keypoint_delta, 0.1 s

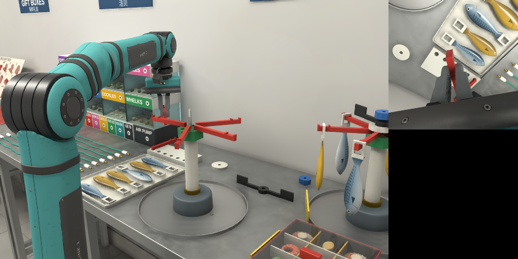R -108 316 1160, 0 100 0, -99 0 -13, 9. Base. Camera 528, -1 31 95, 100 3 0

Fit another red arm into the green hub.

R514461425487500506512500491
